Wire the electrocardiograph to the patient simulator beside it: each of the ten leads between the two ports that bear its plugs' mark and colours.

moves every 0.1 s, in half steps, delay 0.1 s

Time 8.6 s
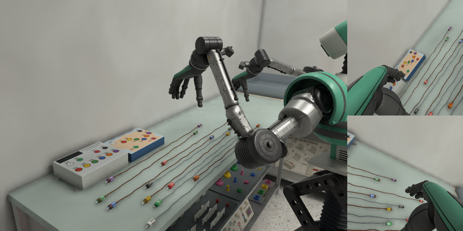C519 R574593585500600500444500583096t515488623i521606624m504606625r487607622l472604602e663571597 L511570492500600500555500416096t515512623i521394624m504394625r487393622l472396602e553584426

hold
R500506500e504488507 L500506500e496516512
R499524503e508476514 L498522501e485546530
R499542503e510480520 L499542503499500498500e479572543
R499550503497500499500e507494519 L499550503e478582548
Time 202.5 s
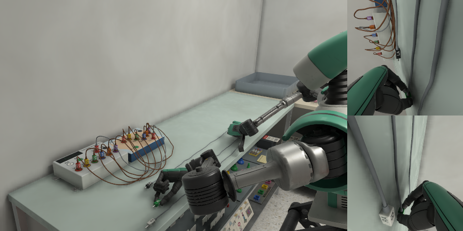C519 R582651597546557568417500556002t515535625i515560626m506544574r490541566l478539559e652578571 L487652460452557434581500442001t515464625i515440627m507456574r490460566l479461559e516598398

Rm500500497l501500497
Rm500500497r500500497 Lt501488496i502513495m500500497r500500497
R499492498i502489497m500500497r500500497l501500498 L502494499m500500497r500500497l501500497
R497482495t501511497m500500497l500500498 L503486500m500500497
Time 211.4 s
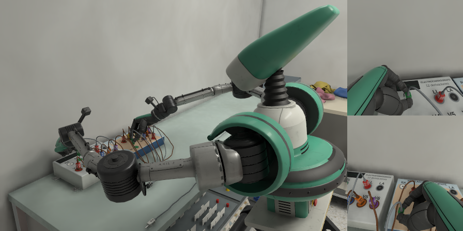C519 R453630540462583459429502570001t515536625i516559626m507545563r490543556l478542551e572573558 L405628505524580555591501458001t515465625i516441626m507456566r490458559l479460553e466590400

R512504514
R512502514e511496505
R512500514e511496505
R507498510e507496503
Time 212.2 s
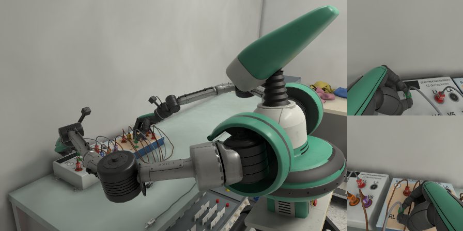C519 R456631544462583459429502570001t515536625i516559626m507545563r490543556l478542551e575572559 L405628505524580555591501458001t515465625i516441626m507456566r490458559l479460553e466590400

R499500498500500497500 L497500502495500493500
L496500505492500489500
R500502500500500497500 L498502504493500490500
R501506502 L500506500
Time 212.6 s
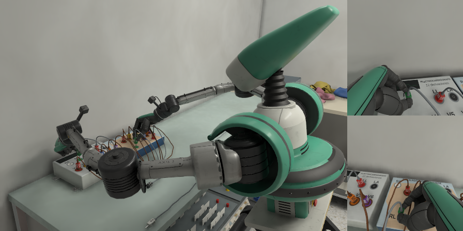C519 R456631544463583459429503571001t515536625i516559626m507545563r490543556l478542551e574572559 L404629506529581551590495458001t515465625i516441626m507456566r490458559l479460553e466590404

R500508500 L499508498
R499508498 L500508500
R500506500 L500506500
R500506500502500499500 L503504500498500501500
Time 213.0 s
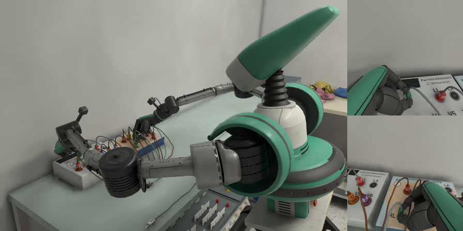C519 R455633544463584459429503571001t515536625i516559626m507545563r490543556l478542551e573573559 L404630506529581551590494458001t515465625i516441626m507456566r490458559l479460553e466590404

R500502500507500493500t501513496i502487496 L504502502489500505500
R500500497514500485500 L502500503476502512500
R498498497519500482500 L502498506470502513500
R498498497519498482500 L503498505470502513500
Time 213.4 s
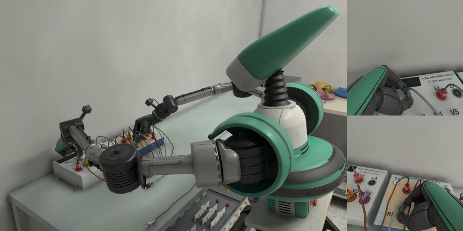C519 R456633544470589467430503571001t515536625i517559626m507545563r490543556l478542551e570571557 L404630506524588540590495457001t515465625i516441625m507456566r490458559l479460553e466587407

R498500497512498486500 L501498502481500508500
R499500498 L500500500
hold
L500500500498500501500
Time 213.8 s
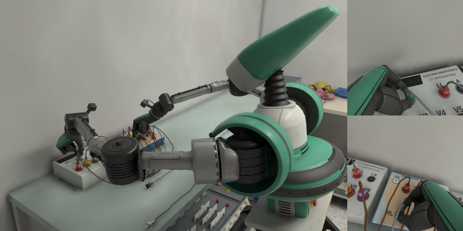C519 R455633544476593471429503570001t515536625i517559626m507545563r490543556l478542551e567569556 L404630506521592533591494458001t515465625i516441625m507456566r490458559l479460553e466585410

Lt502492498i501507498
Lt502491498i501508498r500499499
Rt502516495i502484494 Li501507498
Rt503526489i504474488m500500501r500500501l500500501 Lt501487496i501512496
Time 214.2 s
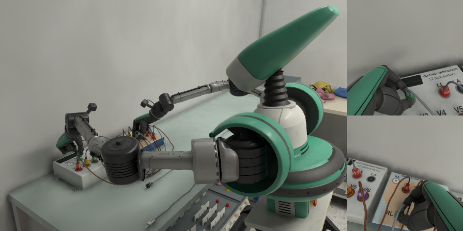C519 R455633544476593471429503570001t515536625i517559626m507545563r490543556l478542551e567569556 L404630506520593532591495458001t516464625i516441626m507456566r490458559l479460553e466585410

Rt504532484i505468483 Lt502481493i503518493m500500499r500500499l500499499
Rt505533484i506468483m499500500r500501500 Lt501484494i502516494m500499498r500500498
R501502502m500500499l501500499 L500502500l500499498
R501504502t505532485 L500506500m500499498r500499498
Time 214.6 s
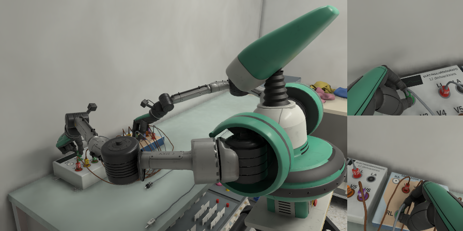C519 R455633544476593471429503570000t514537624i516558626m506545564r490543557l478542552e567569556 L404630506520593532591495458000t515464624i516441625m507455565r490458557l478459552e466585410

R500508500r500500499 L500510500t502483494i503517494
R500512500 L500516500t502480492i504520492
R500514500e496498498 L500518500t502477490i504523490
L500518500t502474489i504526488
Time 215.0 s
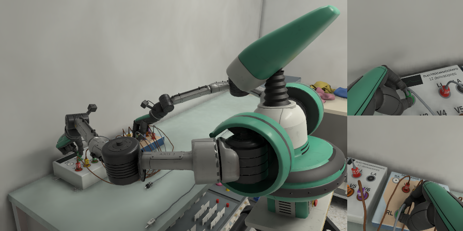C519 R455634544475593471429503570000t514537624i516558626m507545563r490543556l478542551e567569556 L404632506520593532591495458000t516463624i519441626m507455563r490457556l478458551e466586410

Lt503472487i503529485
L500510500t505470486i503532483
R500508500 L500510500499500498500
Li506531484
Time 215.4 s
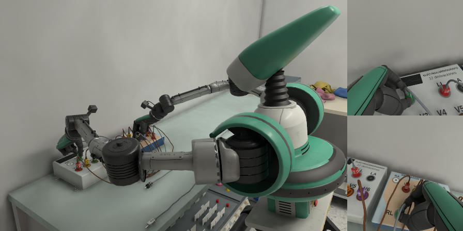C519 R455635544475592471429503570000t514537624i516558626m507545563r490543556l478542551e567569556 L404632506520592533591495458000t514463624i516442625m507455563r490457556l478458551e466586410

hold
Rt505536482i507465481 Lt506466482i507534481
Rt506536481i508464480 Lt506465482i507535481
hold
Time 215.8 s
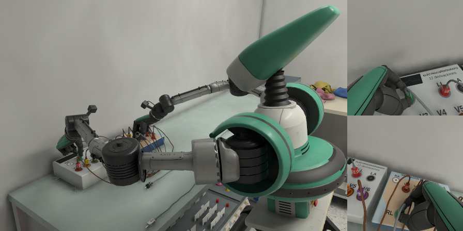C519 R455635544475593471429503570000t514537624i516558626m507545563r490543556l478542551e567569556 L404632506520592533591495458000t515463624i516441625m507455563r490457556l478458551e466586410

R500510500 L500512500i507535480
R500512500 L500514500
R502516499 L500518500
R502520499 L499522498
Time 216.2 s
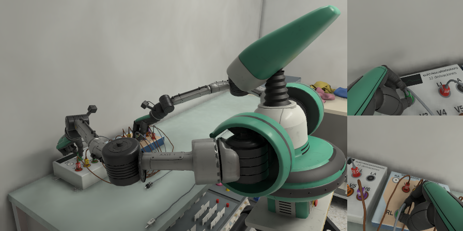C519 R455635544475592471429502570000t515537624i516558626m507545563r490543556l478542551e567569556 L404632506520592533591495458000t515463624i516442625m507455563r490457556l478458551e466586410

R500524500 L500528497
R500524500 L500530497
R502524499 L502534499
R502526499 L500534500
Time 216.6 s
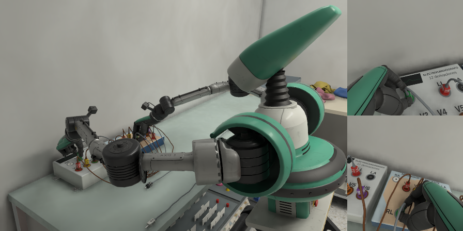C519 R456636544474592472429502570000t515538624i516559626m507545563r490543556l478542551e567570556 L404633506520592534591496458000t516463624i516442625m507455563r490457556l478458551e466587410

L500534500
hold
hold
R502516499 L500516500
R502506499t505535482 L500506500t503472487i505527487e499492498
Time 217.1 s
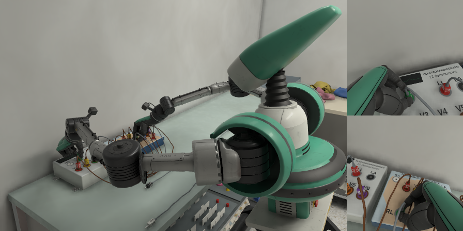C519 R456636544474592472429502570000t515538624i516559626m507545563r490543556l478542551e567570556 L404634506520592534591496458000t516463624i516442625m507455563r490457556l478458551e466587410

R502504499t503526488i505472486m500500502r500499502l500499501 L500504500t501490497i502510497e499490498
R503504500t501507497i502491496m500499504r500499503l501498505 L502504499t500501500i500499500
Rt500493500i499505499m500497508r500498508l501497506
Rt500490500i498507499m499499509r500499505l500499507 Lt500501500i499498500
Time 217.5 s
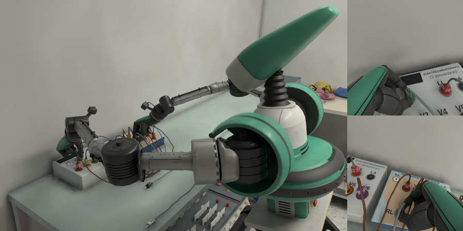C519 R456636544475593471429503570000t515537624i517560626m507544566r490542558l479540553e567570556 L404633506520592532591495458002t516464624i517440626m507455563r490457556l478458551e466586410

Rt499490501l500500504 Lt500502500i500499500
Rt500494500i499505500r500500502l500500503 Lt500507500i500495500m500500502r500501501l500501501
Rt500499500i500501500m500500502 Lt499507500i499494500m500499504r500500503
Ri500500501m500500501r500500502 Lm499501505r500502506l501502505
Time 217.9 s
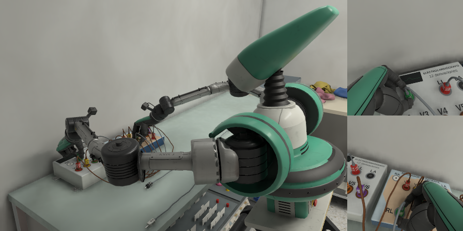C519 R456636544476593471429503570012t515527624i515566625m506544573r490541563l479539559e567570556 L404634506521592532591494458006t516467624i516438626m507455563r490457556l478458551e466586410

Lt499502500i499500500m499500506r500501504l501501504
Ri500499500r500499501 Lr500503504
Rr500499501 Lm500500502r500502504l501501503
R500498500 L500498500m500500502
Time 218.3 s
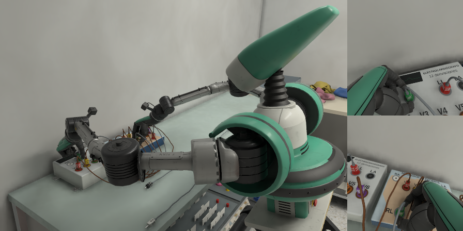C519 R456636544476593471429503570011t515528624i515566625m506543574r490541565l479539560e567570556 L404634506521592532591494458012t515472624i515434626m506455570r490460562l479460556e466586410

Rr500500501 Lm500500502l500501503
R500496500 L500496500r500499501
R501488502 L499488498m500500502r500499501
R505474504 L498472494l500499501
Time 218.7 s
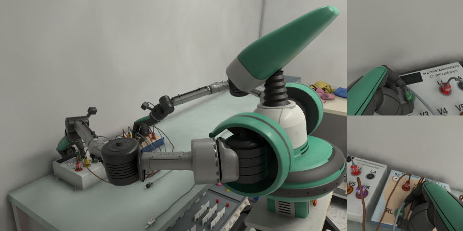C519 R456636544476593471429503570011t515528624i515565625m506543574r490540566l479539560e568569556 L404633506521592532591494458012t515472624i515435626m506455572r490460565l479462559e466586410

R510448508 L496448488m500501501
R520428515503500498500e523464506 L499430481497502502500m500501501
R549428529512498489500e541458510 L514428464485504510500
R580444544525496480500e558456513 L534444447473506517500
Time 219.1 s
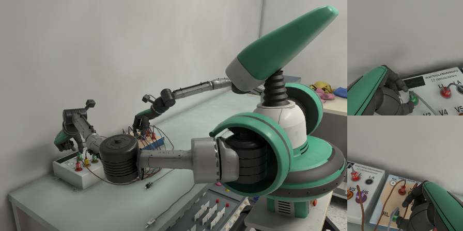C519 R459624547477594473429503571011t515528624i515565625m506543574r490540566l479539560e573563558 L404622503520593530590495457012t515472624i515435626m506456574r490460566l478461560e465580406

R604462555534494472500e566460515 L548464432463506523500
R617476560539492468500 L559478427458508527500
R621484562539492465500 L564486424455508526500
R624488562541492464500e571480507 L565490425453508528500
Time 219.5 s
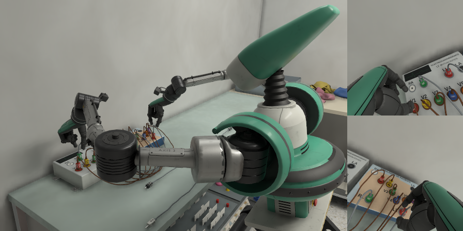C519 R481617559496600496426499568011t515528624i515565625m506543574r490540566l479539560e588557560 L414616488503600505589499454011t515472624i515435626m506456574r490460566l478461560e465574393

R622488564541492464500e571484504 L563490427453508528500
R624488562541492464500e573494503 L562490425453510528500
R624488562541492464500e576510503 L564490424452510526500
R623488561541492464500e578528504 L564492424452508526500
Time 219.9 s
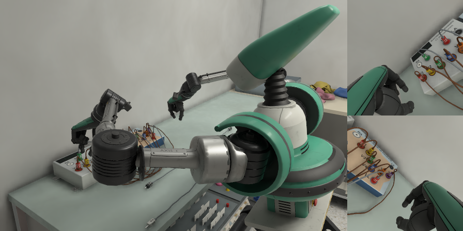C519 R507614573518595525422498563011t515528624i515565625m506543574r490540566l479539560e603556561 L426613471483595474586501448011t515472624i515435626m506456574r490460566l478461560e466570385

R618490561539492465500e580546503 L563494427455508526500
R610492557539492468500e579550498 L557494431458508524500e506486481
R587496544529494475500 L544496448467506518500e505486489
R557496529519498482500 L529496465476502512500
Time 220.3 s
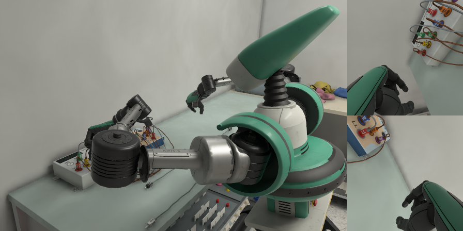C519 R528612585534581548419499559011t515528624i515565625m506543574r490540566l479539560e616563561 L436611458466581452583501444011t515472624i515435626m506456574r490460566l478461560e468568381

R526498513510500490500 L513500481
R508500504 L503502493496500501500
hold
hold
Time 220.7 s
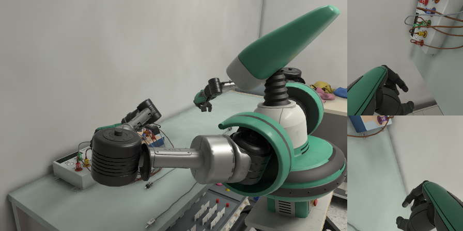C519 R536611589539573556418500558011t515528624i515565625m506543574r490540566l479539560e622566561 L439611452461573444582500443011t515472624i515435626m506456574r490460566l478461560e468567380

hold
hold
B499498500
B498491500
B495480500
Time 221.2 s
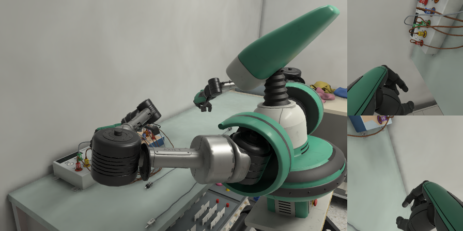C519 R536611590539573556418500558011t515528624i515565625m506543574r490540566l479539560e622566561 L439611452461573444582500443011t515472624i515435626m506456574r490460566l478461560e468567381

B492469499
B490461499
B489455499
B487451499
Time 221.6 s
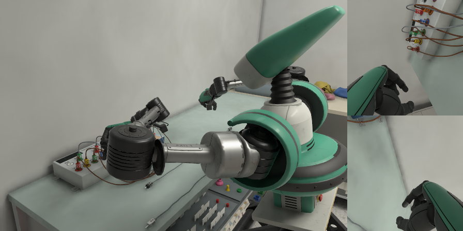C519 R545611597540573556419500558011t515528624i515565625m506543574r490540566l479539560e631566568 L448611460461574444582500442011t515472624i515435626m506456574r490460566l478461560e477567388

B486449499
B487450499
B488452499
B489458499
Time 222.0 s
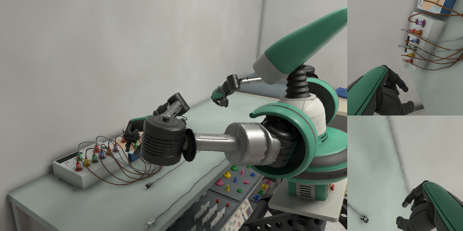C519 R564611613539573555419500558011t515528624i515565625m506543574r490540566l479539560e651566585 L467610476461573444582500442011t515472624i515435626m506456574r490460566l478461560e497567406

B491465499
B494475500
B497485500
hold
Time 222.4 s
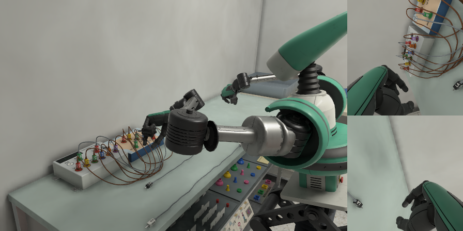C519 R575611622539573555419500558011t515528624i515565625m506543574r490540566l479539560e660566593 L478610486461573444582500442011t515472624i515435626m506456574r490460566l478461560e505567414

hold
hold
hold
hold
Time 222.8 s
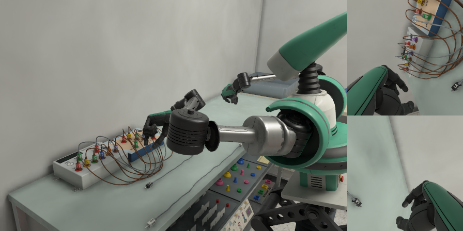C519 R574611622540573556419500558011t515528624i515565625m506543574r490540566l479539560e660566593 L477611486461574445582500442011t515472624i515435626m506456574r490460566l478461560e505567414

hold
hold
hold
R499516498503500498500 L500518500497500502500
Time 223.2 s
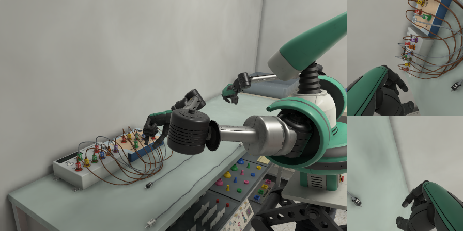C519 R575611623540573555419500558011t515528624i515565625m506543574r490540566l479539560e660566593 L477611486461573444581500442011t515472624i515435626m506456574r490460566l478461560e505567414

R500538500507500495500e490512507 L501540502493500505500
R500574503511500492500 L500576503489500508500
R497600502515500490500e464528511 L500606503485500510500
R497616502518500487500e452538515 L500624503484500512500e489542550
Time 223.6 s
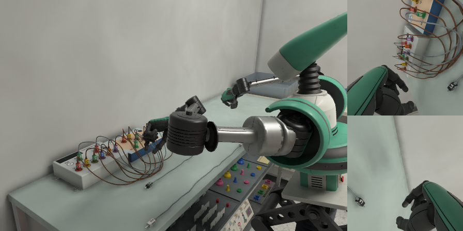C519 R575621623543568559419500558011t515528624i515565625m506543574r490540566l479539560e655569595 L477621486458568440582500442011t515472624i515435626m506456574r490460566l478461560e504572419

R497612500515500487500e448542512 L500620503485500513500e492542555
R500586500513498491500e456530507 L500588503488500511500
R502558499508498494500e466514504 L503560500490500507500
R502526499e484508502 L502528499
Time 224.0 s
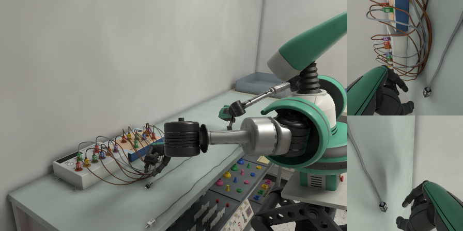C519 R574642623547558566419500558011t515528624i515565625m506543574r490540566l479539560e646576597 L477643486454558433582500443011t515472624i515435626m506456574r490460566l478461560e502579428

R500506500502500499500
R500498500
hold
hold
